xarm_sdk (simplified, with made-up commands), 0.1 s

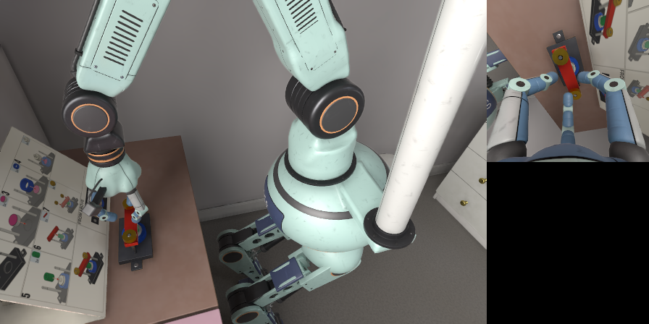R 373 45 110, 0 0 -100, 71 -71 0, 37, tips 0 -26 147, 23 13 147, -23 14 147. Base. Camera 247 471 610, -20 -72 -67, -97 22 5
arm.set_servo_cartesian([373.4, 45.5, 109.6, -179.8, -0.1, 44.9])
arm.set_gripper_position(222)
arm.move_thumb(0.0, -26.2, 146.9)
arm.move_index(22.9, 13.1, 146.5)
arm.move_middle(-23.2, 13.8, 146.8)
base.move(0.0, 0.0, 0.0)

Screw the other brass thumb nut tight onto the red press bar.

arm.set_servo_cartesian([375.0, 21.2, 109.2, -179.8, -0.1, 68.9])
arm.set_gripper_position(221)
arm.move_index(22.1, 12.5, 146.4)
arm.move_middle(-23.1, 13.7, 146.9)
